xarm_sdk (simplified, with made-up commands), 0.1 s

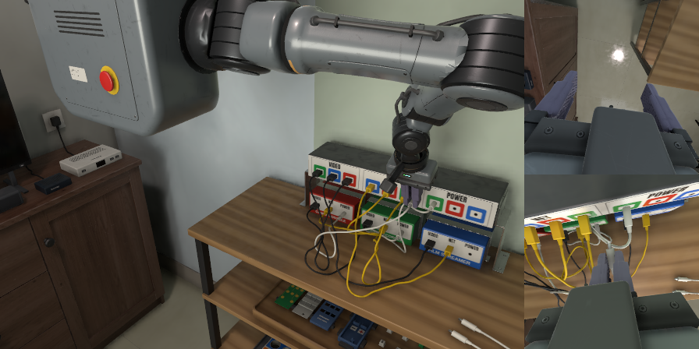R 387 -427 191, 37 0 -93, 0 -100 0, 11. L 360 370 359, 0 0 -100, 0 -100 0, 94. Base. Camera -471 -667 704, 69 55 -46, 60 -80 -5
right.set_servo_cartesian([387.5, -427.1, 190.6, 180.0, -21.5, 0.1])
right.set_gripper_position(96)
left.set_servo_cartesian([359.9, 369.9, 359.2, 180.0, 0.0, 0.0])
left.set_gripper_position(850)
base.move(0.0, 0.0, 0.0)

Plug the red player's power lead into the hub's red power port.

right.set_servo_cartesian([396.3, -462.2, 188.1, 180.1, -21.3, 0.1])
right.set_gripper_position(53)
left.set_servo_cartesian([359.9, 369.7, 359.1, 180.0, 0.0, 0.0])
base.move(0.1, 0.0, 0.0)
